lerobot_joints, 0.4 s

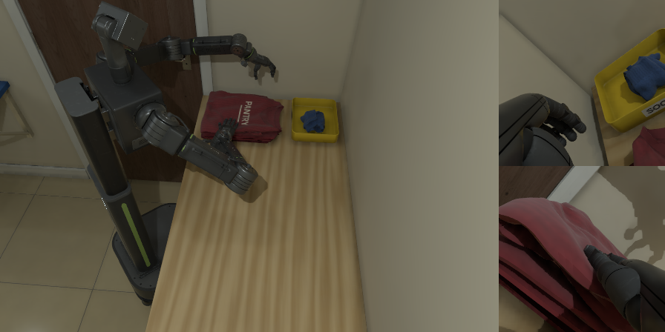R joints 47 46 -92 116 -5 -33 65, 422 -29 19, 24 25 -94, 65 68 35, 25, tips 46 87 63, 22 121 81, 4 128 86, -15 123 81, -33 101 74. L joints 74 20 -69 67 56 -57 20, 690 50 197, 9 -4 -99, -89 44 -10, 61, tips 13 -2 104, 18 -76 106, 3 -76 105, -11 -77 103, -23 -78 91. Torso joints 748. Base. Camera -216 -1098 1265, 38 53 -76, 82 -58 1
{"right_j1.pos": 46.5, "right_j2.pos": 46.0, "right_j3.pos": -92.2, "right_j4.pos": 116.3, "right_j5.pos": -5.3, "right_j6.pos": -33.3, "right_j7.pos": 64.8, "right_grip.pos": 30, "right_thumb_x.pos": 46.4, "right_thumb_y.pos": 87.3, "right_thumb_z.pos": 62.7, "right_index_x.pos": 22.3, "right_index_y.pos": 120.6, "right_index_z.pos": 81.4, "right_middle_x.pos": 3.5, "right_middle_y.pos": 128.4, "right_middle_z.pos": 86.0, "right_ring_x.pos": -14.5, "right_ring_y.pos": 122.6, "right_ring_z.pos": 81.3, "right_little_x.pos": -33.1, "right_little_y.pos": 101.3, "right_little_z.pos": 74.1, "left_j1.pos": 73.7, "left_j2.pos": 20.0, "left_j3.pos": -68.8, "left_j4.pos": 67.3, "left_j5.pos": 55.8, "left_j6.pos": -56.9, "left_j7.pos": 20.2, "left_grip.pos": 76, "left_thumb_x.pos": 12.8, "left_thumb_y.pos": -2.0, "left_thumb_z.pos": 104.4, "left_index_x.pos": 17.7, "left_index_y.pos": -76.0, "left_index_z.pos": 105.5, "left_middle_x.pos": 3.2, "left_middle_y.pos": -76.0, "left_middle_z.pos": 105.4, "left_ring_x.pos": -10.8, "left_ring_y.pos": -76.5, "left_ring_z.pos": 102.6, "left_little_x.pos": -22.9, "left_little_y.pos": -77.9, "left_little_z.pos": 90.6, "t1.pos": 748.1, "forward.pos": 0.0, "left.pos": 0.0, "turn_left.pos": 0.0}

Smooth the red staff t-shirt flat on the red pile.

{"right_j1.pos": 49.3, "right_j2.pos": 48.3, "right_j3.pos": -92.5, "right_j4.pos": 121.0, "right_j5.pos": -1.5, "right_j6.pos": -35.5, "right_j7.pos": 63.3, "right_grip.pos": 31, "right_thumb_x.pos": 46.8, "right_thumb_y.pos": 88.2, "right_thumb_z.pos": 62.1, "right_index_x.pos": 22.2, "right_index_y.pos": 119.9, "right_index_z.pos": 81.8, "right_middle_x.pos": 4.1, "right_middle_y.pos": 128.6, "right_middle_z.pos": 85.8, "right_ring_x.pos": -14.6, "right_ring_y.pos": 123.7, "right_ring_z.pos": 80.4, "right_little_x.pos": -33.0, "right_little_y.pos": 101.7, "right_little_z.pos": 72.1, "left_j1.pos": 73.7, "left_j2.pos": 19.9, "left_j3.pos": -68.8, "left_j4.pos": 67.3, "left_j5.pos": 55.8, "left_j6.pos": -56.9, "left_j7.pos": 20.2, "left_grip.pos": 76, "left_thumb_x.pos": 12.9, "left_thumb_y.pos": -2.9, "left_thumb_z.pos": 104.3, "left_index_x.pos": 17.7, "left_index_y.pos": -75.9, "left_index_z.pos": 105.5, "left_middle_x.pos": 3.2, "left_middle_y.pos": -75.8, "left_middle_z.pos": 105.3, "left_ring_x.pos": -10.7, "left_ring_y.pos": -75.9, "left_ring_z.pos": 102.5, "left_little_x.pos": -22.8, "left_little_y.pos": -78.0, "left_little_z.pos": 90.8, "t1.pos": 748.1, "forward.pos": 0.0, "left.pos": 0.0, "turn_left.pos": 0.0}
